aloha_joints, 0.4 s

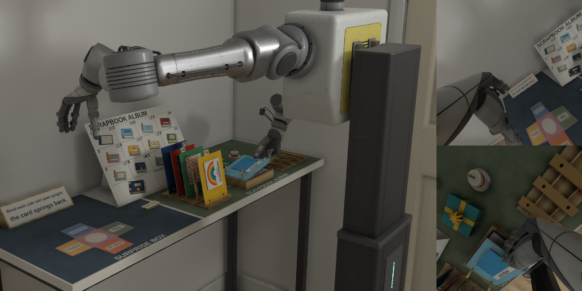R joints 11 44 -11 82 79 -81 91, 536 -378 65, 1 94 -33, 7 -33 -94, 0, tips 17 41 134, 25 58 136, 6 57 135, -11 47 60. L joints 26 87 -36 126 51 -58 57, 574 419 339, 0 0 -100, -100 0 0, 104, tips 9 10 133, 25 -112 135, 6 -113 135, -11 -113 131. Torso joints 888. Base. Camera -681 1415 766, 59 -75 -29, -79 -62 0
[0.455, 1.514, -0.633, 2.206, 0.891, -1.009, 0.994, 1.00, 0.009, 0.010, 0.133, 0.025, -0.112, 0.135, 0.006, -0.113, 0.135, -0.011, -0.113, 0.131, 0.198, 0.760, -0.197, 1.436, 1.371, -1.417, 1.581, 0.00, 0.017, 0.041, 0.134, 0.025, 0.058, 0.136, 0.006, 0.057, 0.135, -0.011, 0.047, 0.060, 0.888, 0.000, 0.000, 0.000]

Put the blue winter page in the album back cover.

[0.455, 1.514, -0.633, 2.206, 0.891, -1.009, 0.994, 1.00, 0.009, 0.010, 0.133, 0.025, -0.112, 0.135, 0.006, -0.113, 0.135, -0.011, -0.113, 0.131, 0.199, 0.757, -0.206, 1.432, 1.356, -1.409, 1.577, 0.12, 0.016, 0.034, 0.133, 0.026, 0.067, 0.135, 0.006, 0.067, 0.135, -0.011, 0.045, 0.065, 0.888, 0.000, 0.000, 0.000]
